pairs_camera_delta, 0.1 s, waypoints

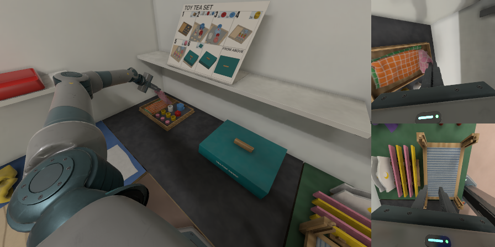R 515 330 225, -2 73 69, -77 43 -47, 37. L -213 -268 978, 47 10 88, 45 -88 -14, 3. Base. Head 38 42. Camera 1378, 0 -74 -67

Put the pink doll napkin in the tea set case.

R: position x=+0 y=+0 z=+0 rotation rx=-0.1 ry=-0.3 rz=+0.0 | L: position x=-20 y=+37 z=+2 rotation rx=-7.7 ry=-6.3 rz=+5.9 grip=+3 | base forward=+0 left=+0 turn_left=+0.0 | head pan=-0.9 tilt=+0.1
